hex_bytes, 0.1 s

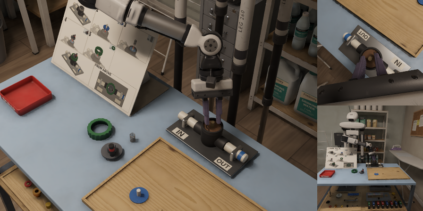R 150 921 909, 5 89 -46, -99 0 -12, 23. Base. Camera 1018, -1 69 73, 100 1 0

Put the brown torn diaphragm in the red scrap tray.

800800800800800800CA0800800800
